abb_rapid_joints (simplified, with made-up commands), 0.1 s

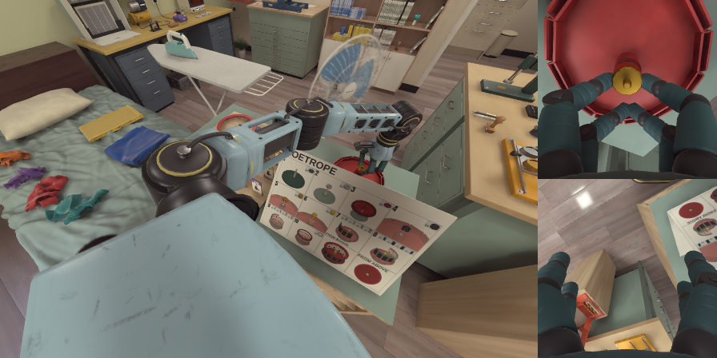R joints 128 55 -105 110 -65 98 144, 418 -216 355, 0 0 -100, 0 100 0, 112, tips 19 -66 131, 19 66 131, -19 66 131, -19 -66 131. L joints 78 21 -85 41 -98 82 76, 628 235 102, 0 0 -100, 54 84 0, 21, tips 18 18 130, 19 -19 130, -19 -3 129, -19 7 129. Torso joints 752. Base. Head 59 54. Camera 94 62 623, 30 50 -81, 85 -52 0
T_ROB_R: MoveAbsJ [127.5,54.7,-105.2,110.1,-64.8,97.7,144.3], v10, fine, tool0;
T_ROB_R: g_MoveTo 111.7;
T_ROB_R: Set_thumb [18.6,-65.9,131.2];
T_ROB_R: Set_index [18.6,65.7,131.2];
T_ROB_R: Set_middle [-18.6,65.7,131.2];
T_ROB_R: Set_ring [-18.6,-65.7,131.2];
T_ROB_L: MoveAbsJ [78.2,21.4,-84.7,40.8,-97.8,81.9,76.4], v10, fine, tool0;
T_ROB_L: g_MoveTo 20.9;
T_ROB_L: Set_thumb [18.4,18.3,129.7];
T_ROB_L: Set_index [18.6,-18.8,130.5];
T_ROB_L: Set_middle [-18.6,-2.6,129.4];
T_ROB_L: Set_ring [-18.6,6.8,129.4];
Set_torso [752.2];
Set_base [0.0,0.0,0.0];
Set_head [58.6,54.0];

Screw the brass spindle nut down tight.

T_ROB_R: MoveAbsJ [127.6,54.7,-105.2,110.3,-64.8,97.7,144.3], v10, fine, tool0;
T_ROB_L: MoveAbsJ [78.3,22.3,-85.1,43.1,-97.6,82.1,63.8], v100, fine, tool0;
T_ROB_L: g_MoveTo 6.0;
T_ROB_L: Set_thumb [18.4,-6.2,117.4];
T_ROB_L: Set_index [18.6,20.1,106.5];
T_ROB_L: Set_middle [-18.6,30.4,102.1];
T_ROB_L: Set_ring [-18.6,-27.1,103.4];
Set_base [0.2,-0.1,0.0];
Set_head [58.5,53.9];
